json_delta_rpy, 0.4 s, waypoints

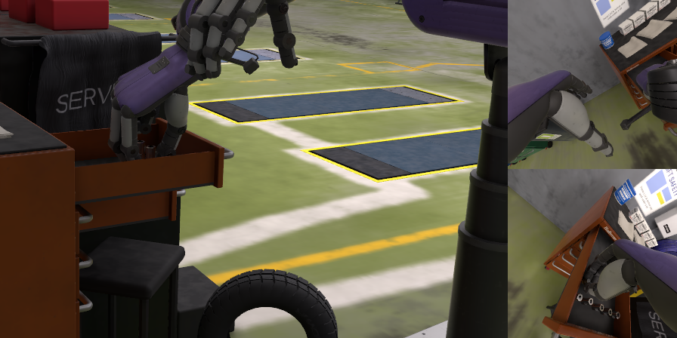R 678 -375 213, -12 -20 -97, 97 -23 -7, 7, tips 26 63 218, 41 100 219, 11 93 220, -17 71 116, -37 68 104. L 651 -123 463, 0 0 -100, -100 0 0, 168, tips 26 18 216, 37 -182 218, 7 -183 219, -22 -184 213, -49 -181 180. Camera 1555 998 693, -62 -74 -28, -78 63 5

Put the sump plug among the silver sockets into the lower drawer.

{"right": {"position": {"x": -0.3, "y": 0.4, "z": 23.0}, "grip": 0.00, "thumb": {"thumb_x": 1.2, "thumb_y": 11.3, "thumb_z": -3.1}, "index": {"index_x": -0.9, "index_y": -7.1, "index_z": -1.7}, "middle": {"middle_x": 0.0, "middle_y": -1.7, "middle_z": -2.3}, "ring": {"ring_x": 0.0, "ring_y": 0.0, "ring_z": -5.0}, "little": {"little_x": 1.0, "little_y": 1.0, "little_z": -5.0}}}
